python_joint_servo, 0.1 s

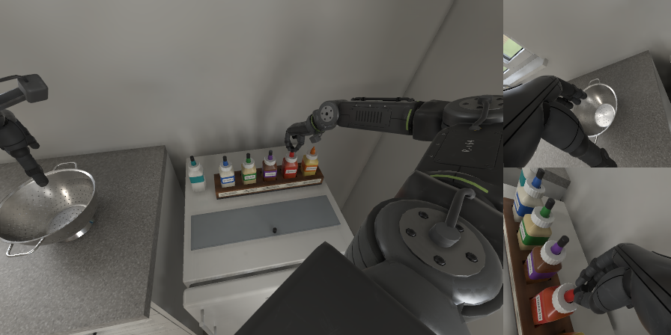R joints 88 92 -111 89 106 -30 -23, 444 -541 173, 0 0 -100, 99 15 0, 4, tips 12 31 104, 20 48 105, 5 47 105, -9 36 47, -18 35 43. L joints 135 23 -116 107 -89 66 -98, 510 31 448, 0 0 -100, -100 0 0, 81, tips 13 10 103, 18 -89 104, 3 -90 105, -11 -90 102, -24 -88 86. Torso joints 870. Base. Head -42 47. Camera 113 -56 690, 51 -45 -73, -67 -75 0
right.servo_j([1.527, 1.613, -1.944, 1.545, 1.845, -0.532, -0.401])
right.gripper.move(0.004)
right.move_thumb(0.012, 0.031, 0.104)
right.move_index(0.020, 0.048, 0.105)
right.move_middle(0.005, 0.047, 0.105)
right.move_ring(-0.009, 0.036, 0.047)
right.move_little(-0.018, 0.035, 0.043)
left.servo_j([2.356, 0.400, -2.022, 1.859, -1.555, 1.156, -1.715])
left.gripper.move(0.081)
left.move_thumb(0.013, 0.010, 0.103)
left.move_index(0.018, -0.089, 0.104)
left.move_middle(0.003, -0.090, 0.105)
left.move_ring(-0.011, -0.090, 0.102)
left.move_little(-0.024, -0.088, 0.086)
torso.move(0.870)
base.move(0.000, 0.000, 0.000)
head.move(-0.728, 0.819)

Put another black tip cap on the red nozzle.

right.servo_j([1.527, 1.609, -1.945, 1.533, 1.875, -0.538, -0.440])
right.gripper.move(0.000)
right.move_thumb(0.012, 0.032, 0.104)
right.move_index(0.020, 0.047, 0.105)
head.move(-0.726, 0.818)
